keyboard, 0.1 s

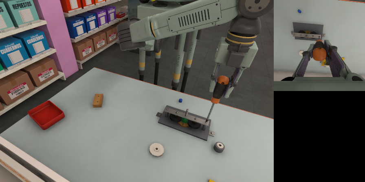R 259 307 397, 0 100 0, 92 0 -39, 30. Base. Camera 520, 0 63 78, 100 0 0

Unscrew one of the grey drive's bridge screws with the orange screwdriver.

> a1 q13 x29
